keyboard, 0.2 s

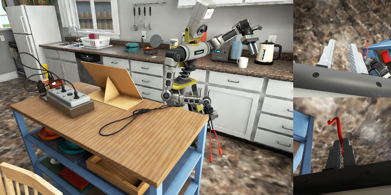R 459 801 1193, 22 95 -22, 95 -17 25, 7. L 724 276 1307, 23 83 -51, -91 0 -41, 29. Base. Camera 1471, -1 41 91, 100 3 0

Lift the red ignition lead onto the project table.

R> r17 x7 L> r18
